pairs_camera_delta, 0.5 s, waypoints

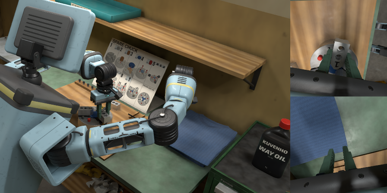R 131 90 1336, -11 86 50, -67 30 -67, 22. L -186 78 1371, -11 86 50, -80 22 -56, 31. Base. Camera 893, 11 -86 -50

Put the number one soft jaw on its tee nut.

R: position x=+1 y=+0 z=-1 rotation rx=+0.1 ry=-0.1 rz=+0.0 | L: position x=-15 y=-5 z=+20 rotation rx=+0.6 ry=+0.1 rz=+0.2 grip=-31 | base forward=+0 left=+0 turn_left=+0.0
